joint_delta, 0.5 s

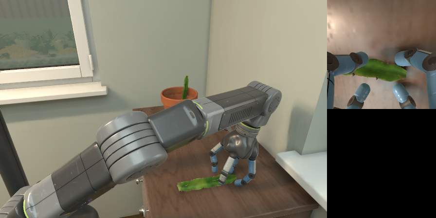R joints 21 47 54 64 150 -99 -108, 539 80 23, -27 0 -96, 67 -71 -19, 54, tips 0 -35 147, 35 0 146, 0 35 146, -35 0 147. Camera 266 -391 500, 16 88 -44, 98 -20 -2

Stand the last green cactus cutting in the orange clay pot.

R500500500500500500500484t500510500i493500500m500493500r509500500
